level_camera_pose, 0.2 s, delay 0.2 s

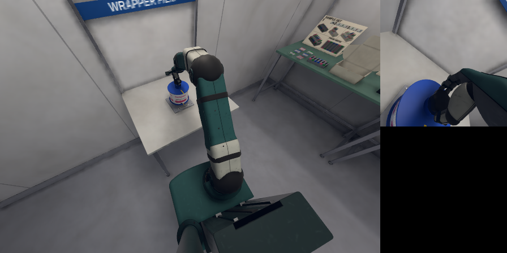R -94 569 764, 3 100 1, -33 0 94, 45, tips 5 15 124, 24 73 125, 5 76 125. Base. Camera 782, 0 83 55, 100 0 0
R476642441503600501467500594045t500500500i500500500m500500500 B500500500

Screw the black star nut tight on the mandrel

R478642441477597501504500600029t520544486i497472491m499483496
